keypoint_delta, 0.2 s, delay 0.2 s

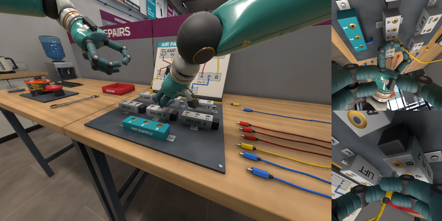R 10 140 375, -19 70 69, -80 30 -52, 0, tips 0 -10 130, 12 0 128, -12 12 131. L -126 25 354, 74 66 -11, 41 -30 86, 20, tips 0 19 129, 12 -17 130, -12 -18 131. Base. Head 0 26. Camera 1060, 0 43 90, 100 0 0

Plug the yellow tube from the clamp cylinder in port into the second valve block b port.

R501508496501500500501501500t500506496i500499499m500488494 L500500500502499504498501496t500500500i500500500m500500500 B500500500
